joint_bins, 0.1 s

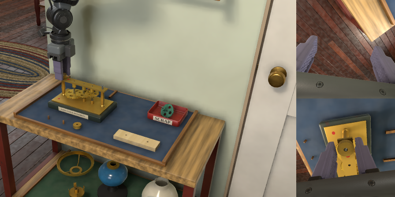R joints 75 50 -112 104 -59 -17 -126, 396 -278 127, 0 0 -100, 100 -5 0, 34. L joints 74 17 -94 99 -75 -14 -63, 393 -11 218, -2 -16 -99, -79 -60 11, 94. Torso joints 547. Base. Camera -637 -917 723, 83 26 -50, 33 -94 6

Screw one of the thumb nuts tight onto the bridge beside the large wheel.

128 128 128 128 128 128 128 0 128 128 128 128 128 128 128 255 128 128 128 128
